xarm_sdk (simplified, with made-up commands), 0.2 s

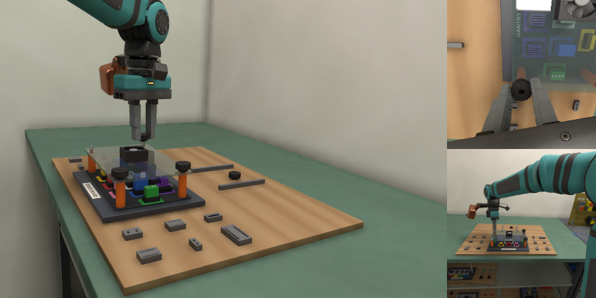R 432 517 100, 0 0 -100, -84 -54 0, 24. Camera 411 -262 256, 24 94 -23, 97 -23 5
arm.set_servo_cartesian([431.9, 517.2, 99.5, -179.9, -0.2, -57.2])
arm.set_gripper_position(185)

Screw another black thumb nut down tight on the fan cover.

arm.set_servo_cartesian([432.4, 517.1, 92.5, -179.9, -0.2, -57.2])
arm.set_gripper_position(104)
